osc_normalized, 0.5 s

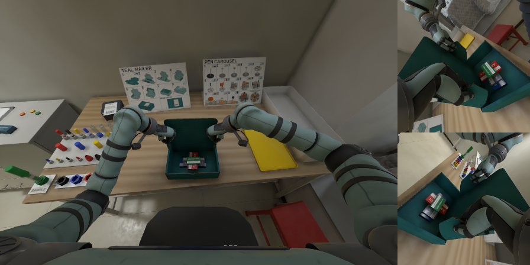R 429 -62 182, 13 0 -99, 16 99 2, 0, tips 13 21 104, 16 30 100, 4 32 102. L 422 126 182, 13 0 -99, -22 98 -3, 0, tips 13 -22 104, 17 -31 101, 4 -33 102. Base. Head 0 49. Camera 90 0 664, 62 0 -78, 0 -100 0

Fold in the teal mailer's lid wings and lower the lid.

[-0.181, -0.009, -0.132, 0.012, -0.489, 0.013, 1.00, 0.000, 0.000, 0.000, 0.000, 0.000, 0.000, 0.000, 0.000, 0.000, -0.182, -0.006, -0.132, 0.022, -0.482, -0.024, 1.00, 0.000, 0.000, 0.000, 0.000, 0.000, 0.000, 0.000, 0.000, 0.000, 0.000, 0.000, 0.000, 0.000, 0.000]
